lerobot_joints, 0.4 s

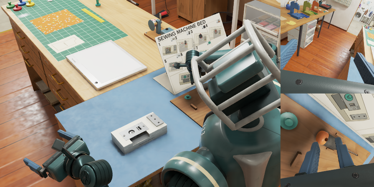R joints 88 64 -98 93 -117 86 -3, 501 -464 78, 14 -43 -89, 54 -72 43, 31. L joints -4 64 55 138 -117 74 32, 398 415 404, 99 5 -17, 6 -100 7, 110. Torso joints 404. Base. Camera -286 704 1082, 57 -56 -60, -74 -67 -8
{"right_j1.pos": 88.3, "right_j2.pos": 64.4, "right_j3.pos": -97.7, "right_j4.pos": 92.9, "right_j5.pos": -117.5, "right_j6.pos": 86.3, "right_j7.pos": -3.2, "right_grip.pos": 28, "left_j1.pos": -3.7, "left_j2.pos": 63.6, "left_j3.pos": 55.0, "left_j4.pos": 137.9, "left_j5.pos": -117.2, "left_j6.pos": 73.8, "left_j7.pos": 31.6, "left_grip.pos": 100, "t1.pos": 404.4, "forward.pos": 0.0, "left.pos": 0.0, "turn_left.pos": 0.0}

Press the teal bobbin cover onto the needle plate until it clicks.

{"right_j1.pos": 84.7, "right_j2.pos": 69.0, "right_j3.pos": -93.5, "right_j4.pos": 100.5, "right_j5.pos": -120.5, "right_j6.pos": 78.0, "right_j7.pos": 24.0, "right_grip.pos": 28, "left_j1.pos": -3.7, "left_j2.pos": 63.6, "left_j3.pos": 55.0, "left_j4.pos": 137.9, "left_j5.pos": -117.2, "left_j6.pos": 73.8, "left_j7.pos": 31.6, "left_grip.pos": 100, "t1.pos": 404.4, "forward.pos": -0.1, "left.pos": -0.1, "turn_left.pos": 0.0}
